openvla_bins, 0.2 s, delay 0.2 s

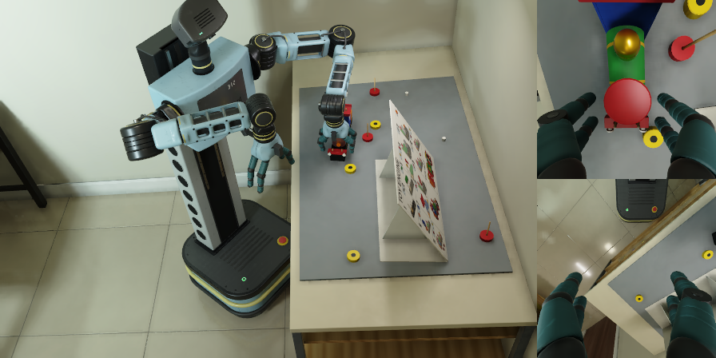R 8 -21 1591, 12 68 72, 66 -60 45, 112, tips 19 -66 131, 19 66 131, -19 66 131, -19 -66 131. L 238 -118 1968, 17 51 84, 97 8 -25, 80, tips 19 48 131, 19 -48 131, -19 -48 131, -19 49 131. Base. Camera 2213, -13 -68 -72

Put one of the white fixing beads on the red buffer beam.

128 128 128 128 128 128 255 128 128 128 128 128 128 128 128 128 128 128 128 120 108 106 132 144 145 132 128 120 128 128 136 128 128 135 128 128 121 128 128 128 128
